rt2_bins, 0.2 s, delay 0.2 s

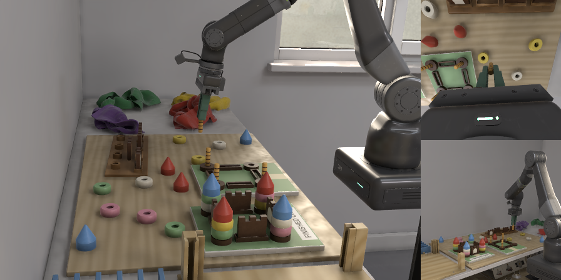R 557 -172 966, 14 0 -99, 1 -100 0, 12. Base. Camera 796 1190 1339, -18 -93 -31, -98 18 4

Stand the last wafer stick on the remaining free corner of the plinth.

0 101 152 124 128 128 128 230 128 128 128
